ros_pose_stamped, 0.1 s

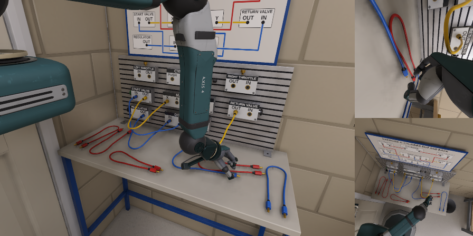R 508 -328 34, 10 -66 -75, 99 10 4, 13, tips 17 27 107, 17 66 108, 7 44 74. Camera -61 -391 466, 82 42 -39, 47 -88 2
pose: {position: {x: 0.5083, y: -0.3280, z: 0.0339}, orientation: {x: 0.631, y: 0.689, z: -0.223, w: 0.278}}
gripper: {position: 0.0130}
thumb: {thumb_x: 0.0169, thumb_y: 0.0269, thumb_z: 0.1066}
index: {index_x: 0.0173, index_y: 0.0663, index_z: 0.1076}
middle: {middle_x: 0.0066, middle_y: 0.0436, middle_z: 0.0739}

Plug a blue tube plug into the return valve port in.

pose: {position: {x: 0.5230, y: -0.3270, z: 0.0201}, orientation: {x: 0.619, y: 0.693, z: -0.226, w: 0.291}}
gripper: {position: 0.0126}
thumb: {thumb_x: 0.0168, thumb_y: 0.0270, thumb_z: 0.1072}
index: {index_x: 0.0173, index_y: 0.0667, index_z: 0.1070}
middle: {middle_x: 0.0066, middle_y: 0.0437, middle_z: 0.0740}
